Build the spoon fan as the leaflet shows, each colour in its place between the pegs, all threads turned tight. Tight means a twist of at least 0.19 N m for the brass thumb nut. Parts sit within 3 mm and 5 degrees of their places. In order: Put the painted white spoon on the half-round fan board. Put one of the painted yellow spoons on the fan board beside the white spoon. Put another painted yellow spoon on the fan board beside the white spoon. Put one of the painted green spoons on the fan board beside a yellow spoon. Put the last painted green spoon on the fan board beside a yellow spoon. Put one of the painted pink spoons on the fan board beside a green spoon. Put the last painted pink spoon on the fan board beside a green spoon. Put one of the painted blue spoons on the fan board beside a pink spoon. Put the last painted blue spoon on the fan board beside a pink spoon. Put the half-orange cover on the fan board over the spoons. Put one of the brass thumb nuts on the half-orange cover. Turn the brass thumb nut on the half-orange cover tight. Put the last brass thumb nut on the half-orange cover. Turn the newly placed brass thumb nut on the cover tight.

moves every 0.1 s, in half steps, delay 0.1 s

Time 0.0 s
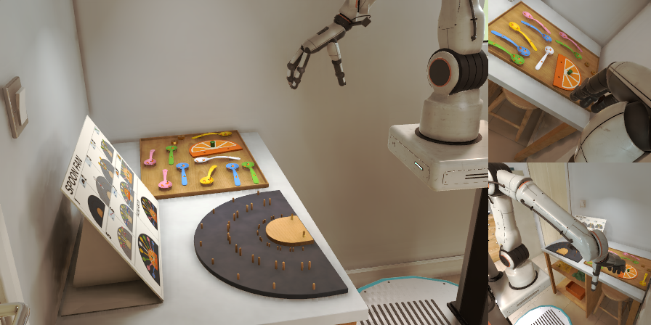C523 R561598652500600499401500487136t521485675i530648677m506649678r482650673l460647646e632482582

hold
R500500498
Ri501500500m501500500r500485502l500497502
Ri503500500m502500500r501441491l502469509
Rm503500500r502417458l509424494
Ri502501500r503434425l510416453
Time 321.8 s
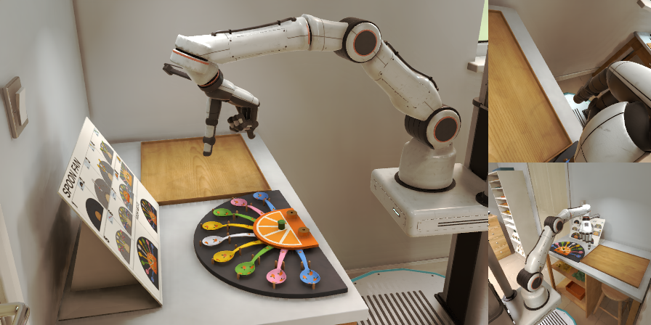C523 R492614558500600500569500572099t522484675i521648676m508561605r486557594l470555584e571548561

hold
hold
hold
hold
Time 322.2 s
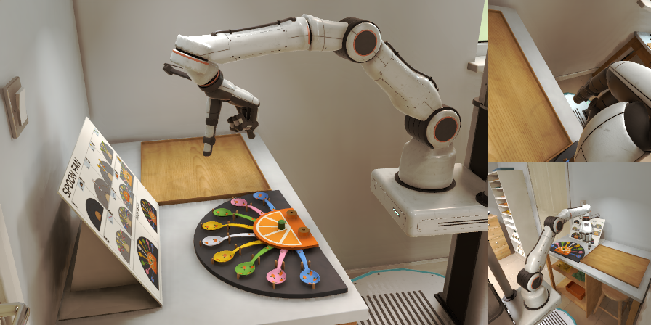C523 R492614558500600500569500572099t522484675i521648676m508561605r486557594l470555584e571548561

hold
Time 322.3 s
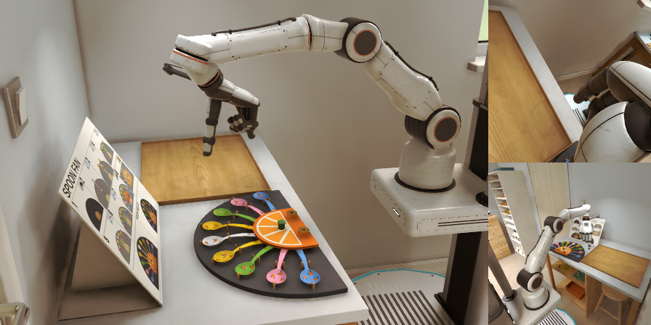C523 R492614558500600500569500572099t522484675i521648676m508561605r486557594l470555584e571548561

hold
hold
hold
hold
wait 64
done
